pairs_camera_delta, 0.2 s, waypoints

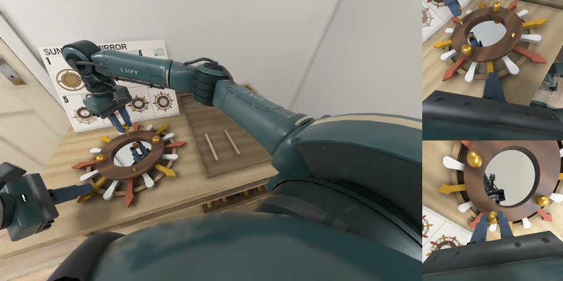R -295 -49 480, 0 70 71, -36 67 -65, 24. L -327 127 366, 33 3 94, 67 70 -25, 0. Base. Head -37 46. Camera 1187, 0 -70 -72

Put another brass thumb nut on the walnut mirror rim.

R: position x=-7 y=+2 z=+2 rotation rx=+0.0 ry=-0.2 rz=+0.1 grip=-24 | L: position x=+0 y=+3 z=+1 rotation rx=-0.5 ry=+0.0 rz=+0.1 grip=+1 | base forward=+0 left=+0 turn_left=+0.0
